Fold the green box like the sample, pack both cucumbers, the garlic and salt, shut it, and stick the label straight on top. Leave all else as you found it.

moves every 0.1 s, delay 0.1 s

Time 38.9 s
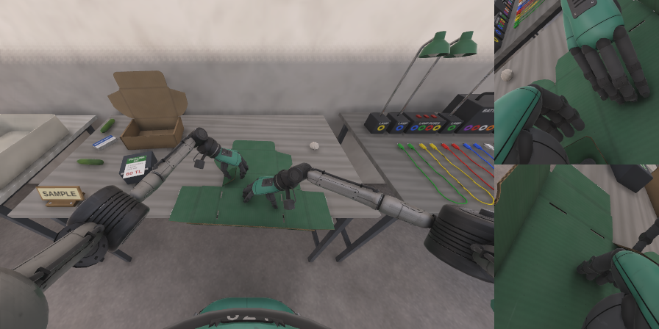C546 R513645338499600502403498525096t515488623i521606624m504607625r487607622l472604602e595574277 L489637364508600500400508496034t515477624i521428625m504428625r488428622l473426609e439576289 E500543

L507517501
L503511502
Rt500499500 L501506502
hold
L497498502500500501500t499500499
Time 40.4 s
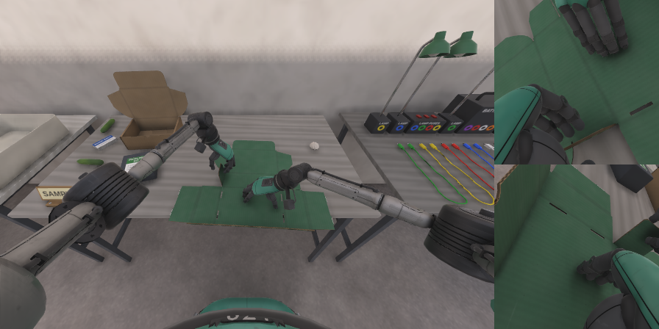C546 R513645338499600502403498525096t515488623i521606624m504606625r487607622l472604602e595574277 L471630369467595499406467497035t515478624i521428625m504428625r488428622l473426609e438567294 E500543

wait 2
Rm498505502
hold
L499502503
L499503504
Rm497505500
hold
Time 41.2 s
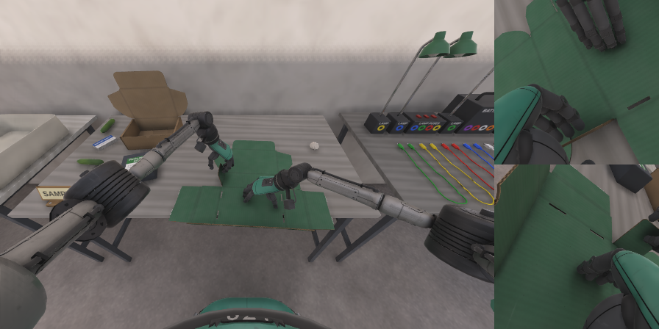C546 R513645338499600502403498525096t515488623i521606624m504606626r487607622l472604602e595574277 L471631369467594499406467496035t515478624i521428625m504428625r488428622l473426609e440566295 E500543

hold
hold
Rm497505500
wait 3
L500501502
L505501505
L511501508500501500500
L510501507
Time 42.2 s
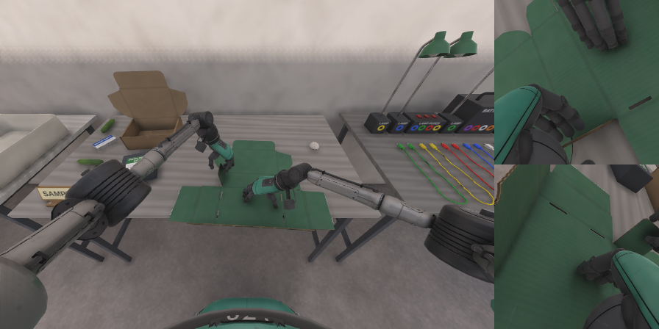C546 R513645338499600502403498525096t515488623i521606624m504607625r487607622l472604602e595574277 L473631370467594499406467497035t515478624i521428625m504428625r488428622l473426609e443564296 E500543

hold
hold
Rm497504501
hold
hold
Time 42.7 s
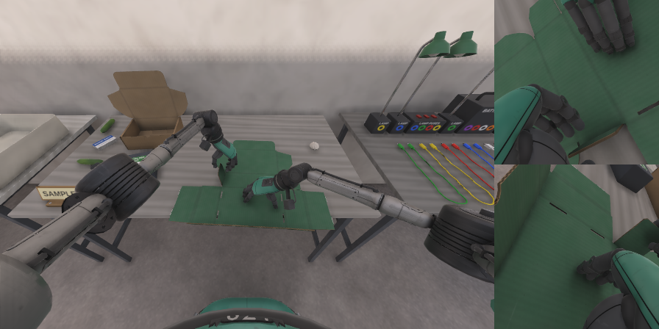C546 R513645338499600502403498525096t515488623i521606624m504606625r487607622l472604602e595574277 L475631371467594500406467497035t515478624i521428625m504428625r488428622l473426609e445563296 E500543

hold
Lt501489500i500507500m500488500r500488500l502496501
Lt503478497i501516496m500484502r500484501l502489499
Lt504474495i501516496m500484502r500484501l502486497
Lt504475493i500515495m500483501r500484499l500486497
Lt503480492i499514493m500483499r500486499
